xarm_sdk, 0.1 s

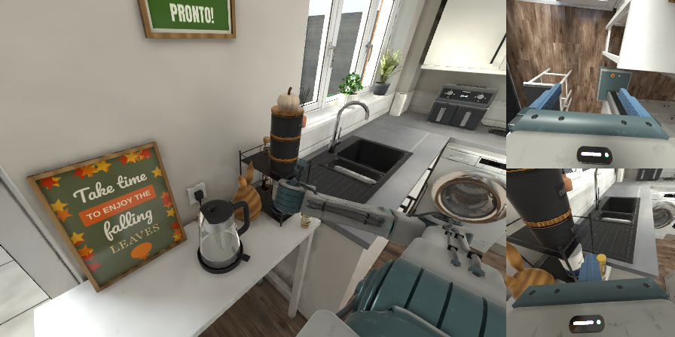R 450 -590 1160, 38 -82 -42, -91 -42 0, 0. L 450 378 1249, 0 0 -100, 0 -100 0, 110. Camera 119 -62 1599, 63 -58 -52, -68 -74 0
right.set_servo_cartesian([449.7, -590.2, 1160.3, 179.8, -65.0, -65.0])
right.set_gripper_position(0)
left.set_servo_cartesian([450.1, 377.5, 1249.0, -180.0, 0.1, 0.0])
left.set_gripper_position(850)

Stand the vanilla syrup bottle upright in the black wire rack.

right.set_servo_cartesian([447.1, -592.1, 1157.7, 179.2, -65.0, -64.6])
right.set_gripper_position(309)
left.set_servo_cartesian([450.4, 377.9, 1248.8, -180.0, 0.0, 0.0])
